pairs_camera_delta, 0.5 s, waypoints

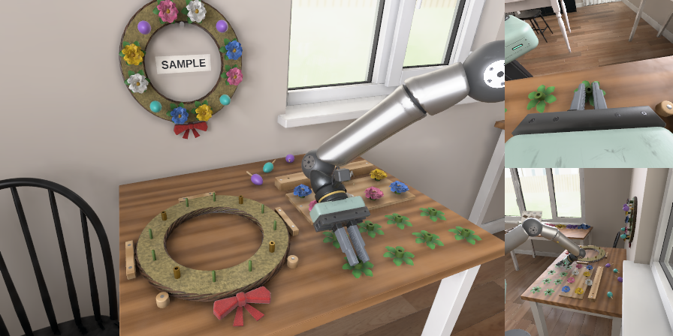R 210 178 614, 25 83 -50, -96 14 -25, 14. Base. Camera 454, 0 -89 -45

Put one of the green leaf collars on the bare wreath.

position x=-35 y=-41 z=-16 rotation rx=+2.7 ry=+5.8 rz=+2.6 grip=-14 | base forward=+0 left=+0 turn_left=+0.0
